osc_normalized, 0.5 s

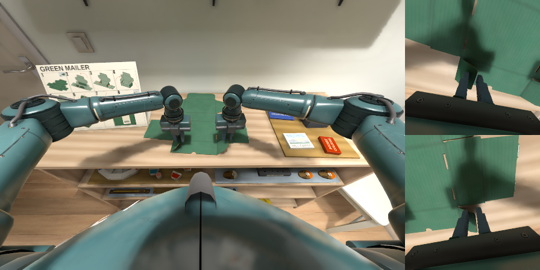R 488 -113 49, 0 -2 -100, 2 -100 2, 19. L 480 97 50, 0 0 -100, -1 -100 0, 18. Base. Head -1 49. Camera 107 -1 512, 65 -1 -76, -1 -100 0

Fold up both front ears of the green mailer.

[-0.049, 0.120, -0.005, 0.001, 0.000, -0.074, 0.38, 0.015, 0.115, -0.008, 0.001, 0.000, -0.072, 0.67, 0.000, 0.000, 0.000, 0.000, 0.000]
